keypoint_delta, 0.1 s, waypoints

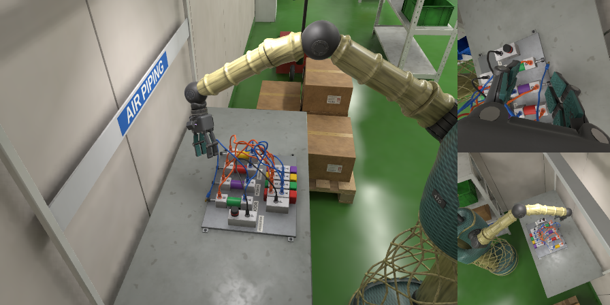R -122 851 1027, 12 91 -40, -70 36 61, 58. Base. Camera 1078, -3 64 77, 100 4 0

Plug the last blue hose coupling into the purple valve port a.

R477582496458485468492496491 B500500500
